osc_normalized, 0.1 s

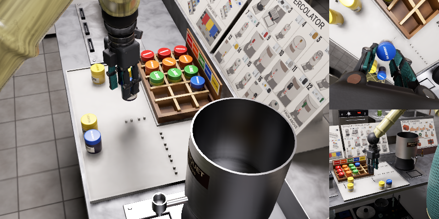R 655 47 135, 0 0 -100, 11 -99 0, 42. Camera 232 -666 842, 45 56 -69, 80 -60 2

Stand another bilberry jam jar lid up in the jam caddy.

[0.150, -0.027, 0.004, -0.002, -0.001, 0.067, 0.40]
